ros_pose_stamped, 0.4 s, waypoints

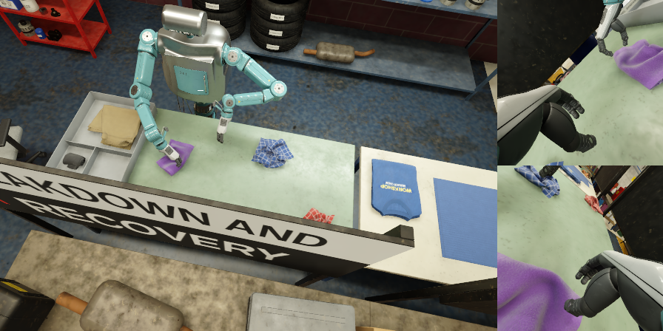R 585 17 85, -3 -8 -100, 42 90 -8, 44, tips 15 18 124, 21 76 125, 4 76 125. L 393 251 145, 0 0 -100, -100 1 0, 46, tips 15 -16 124, 21 -77 125, 4 -77 125. Base. Camera 1297 534 1585, -46 -6 -89, -21 98 5
right_pose: {position: {x: 0.5846, y: 0.0171, z: 0.0853}, orientation: {x: -0.217, y: -0.975, z: 0.040, w: 0.006}}
right_gripper: {position: 0.0436}
right_thumb: {thumb_x: 0.0150, thumb_y: 0.0177, thumb_z: 0.1245}
right_index: {index_x: 0.0213, index_y: 0.0763, index_z: 0.1255}
right_middle: {middle_x: 0.0039, middle_y: 0.0762, middle_z: 0.1254}
left_pose: {position: {x: 0.3931, y: 0.2512, z: 0.1445}, orientation: {x: -0.705, y: 0.709, z: -0.001, w: 0.001}}
left_gripper: {position: 0.0459}
left_thumb: {thumb_x: 0.0148, thumb_y: -0.0162, thumb_z: 0.1245}
left_index: {index_x: 0.0208, index_y: -0.0773, index_z: 0.1252}
left_middle: {middle_x: 0.0042, middle_y: -0.0768, middle_z: 0.1253}
base: {forward: 0.0000, left: 0.0000, turn_left: 0.000}

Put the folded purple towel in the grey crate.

right_pose: {position: {x: 0.5482, y: -0.0329, z: 0.0975}, orientation: {x: -0.287, y: -0.958, z: 0.003, w: 0.017}}
right_gripper: {position: 0.0438}
right_thumb: {thumb_x: 0.0150, thumb_y: 0.0165, thumb_z: 0.1245}
right_index: {index_x: 0.0213, index_y: 0.0773, index_z: 0.1255}
right_middle: {middle_x: 0.0039, middle_y: 0.0777, middle_z: 0.1255}
left_pose: {position: {x: 0.3995, y: 0.2036, z: 0.1313}, orientation: {x: -0.667, y: 0.744, z: -0.029, w: -0.002}}
left_gripper: {position: 0.0463}
left_thumb: {thumb_x: 0.0146, thumb_y: -0.0160, thumb_z: 0.1245}
left_index: {index_x: 0.0208, index_y: -0.0775, index_z: 0.1252}
left_middle: {middle_x: 0.0042, middle_y: -0.0786, middle_z: 0.1254}
base: {forward: 0.0000, left: -0.0002, turn_left: 0.000}
